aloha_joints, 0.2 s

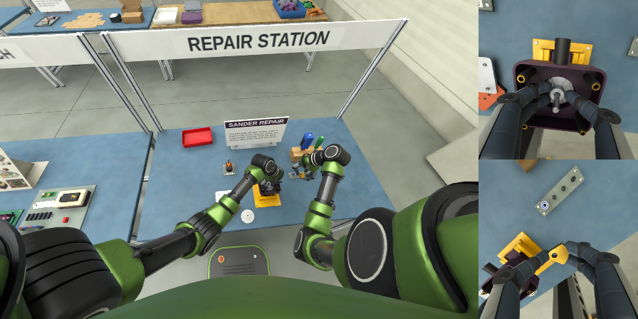R joints 27 3 106 39 -101 107, 466 -349 174, -2 -2 -100, -55 -84 3, 21, tips 0 -21 145, 12 18 147, -12 18 146. L joints -43 19 75 27 -68 132, 450 -187 116, 0 5 -100, 4 -100 -5, 19, tips 0 18 145, 12 -18 147, -12 -19 147. Torso joints 813. Base. Head -4 58. Camera 102 -7 944, 53 -4 -85, -7 -100 0
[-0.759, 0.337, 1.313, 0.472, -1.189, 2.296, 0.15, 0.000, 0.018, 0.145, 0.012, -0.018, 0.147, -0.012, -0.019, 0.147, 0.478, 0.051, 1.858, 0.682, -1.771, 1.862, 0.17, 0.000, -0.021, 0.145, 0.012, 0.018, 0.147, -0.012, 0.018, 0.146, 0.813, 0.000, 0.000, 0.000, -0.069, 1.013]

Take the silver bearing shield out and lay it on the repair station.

[-0.758, 0.337, 1.304, 0.475, -1.181, 2.290, 0.17, 0.000, 0.020, 0.146, 0.012, -0.019, 0.146, -0.012, -0.018, 0.146, 0.478, 0.053, 1.855, 0.682, -1.771, 1.861, 0.05, 0.000, -0.003, 0.138, 0.012, 0.003, 0.142, -0.012, 0.005, 0.141, 0.813, 0.000, 0.000, 0.000, -0.070, 1.013]
